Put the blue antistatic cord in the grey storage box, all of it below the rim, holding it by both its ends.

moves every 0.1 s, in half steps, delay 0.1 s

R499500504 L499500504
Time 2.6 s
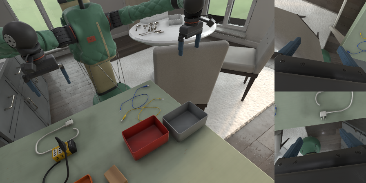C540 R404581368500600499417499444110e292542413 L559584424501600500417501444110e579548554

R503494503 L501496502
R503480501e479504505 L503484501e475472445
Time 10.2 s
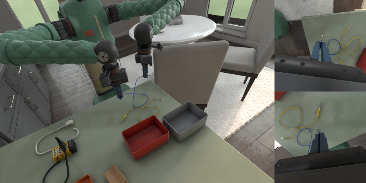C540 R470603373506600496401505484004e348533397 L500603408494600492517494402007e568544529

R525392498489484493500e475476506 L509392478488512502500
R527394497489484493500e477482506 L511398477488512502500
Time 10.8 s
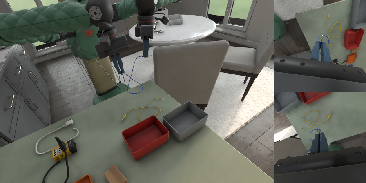C540 R480568370515598486407509464004e354518401 L505568397490598481503481402007e565532528

R582456449487482494500 L565458423486514503500
R586476443488482496500 L569478418487512500500
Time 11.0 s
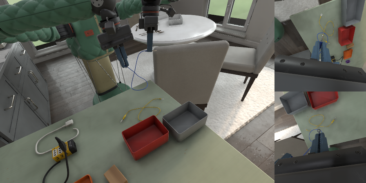C540 R485563367517597483409509459004e358517402 L509563392488597478500478402007e564531527

R585486440486484496500 L571488417487510500500e428502404
R583492440486486496500 L568490420487510500500e423502403
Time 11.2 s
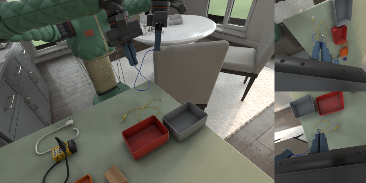C540 R494560361520596481412509453004e366517402 L516560383486596475495474404007e562533523

R583492440485486494500 L571490423487510498500e418504401
R584492442485486494500 L569494424487510498500e411506397
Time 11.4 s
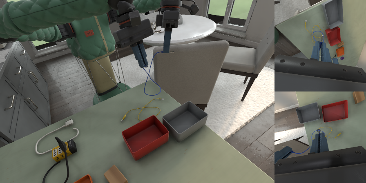C540 R503559354522595478415508448004e375518403 L524559374485595472492470405007e559533518

R580496443486486496500 L567498425487510498500
R580498443487486498500 L566498425489510499500
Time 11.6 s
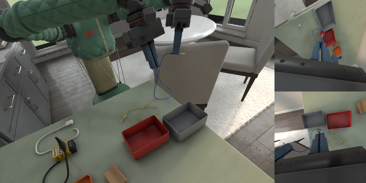C540 R511558348525594475418507443004e383519405 L531558366484594468488466407007e555534513

R578498444487486498500 L562500428489508499500
R567498454489490498500 L554500440491508499500
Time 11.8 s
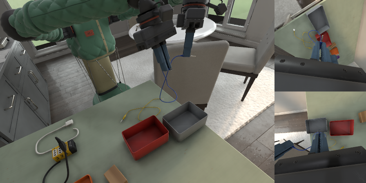C540 R519558342527592473421505439004e393521407 L538557358482592466484463408007e550535507

R552498466491492497500 L542502456491506497500
R533496478492494496500 L523500475
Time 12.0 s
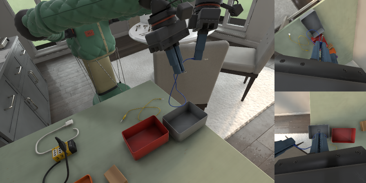C540 R527558337528591471424503435004e402522410 L544557351481591464482460410007e543536500

R520496489 L514500491
R509498497 L506500498497500499500
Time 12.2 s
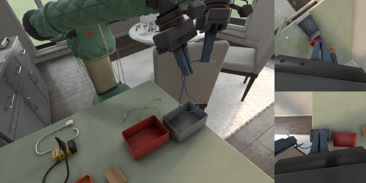C540 R531557334530590469426502433004e407523412 L547557348481590462480458411007e539536497

R504502501
hold
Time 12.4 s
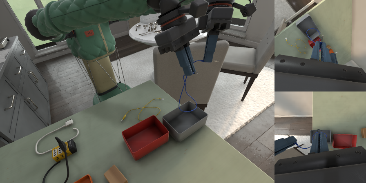C540 R532557333531590469426502433004e408524412 L548557347482590461480458411007e538536496

L493504504500502500500
hold
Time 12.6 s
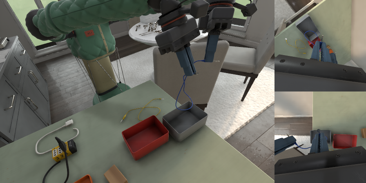C540 R532557333531590469426502433004e409524412 L549557347482590461480458412007e538536496

hold
hold
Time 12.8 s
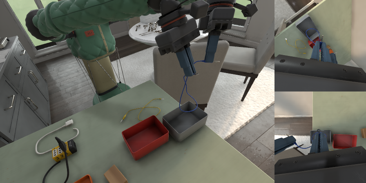C540 R532557333531590469426502433004e408524412 L549557347482590461480458411007e538536495

hold
R502498506
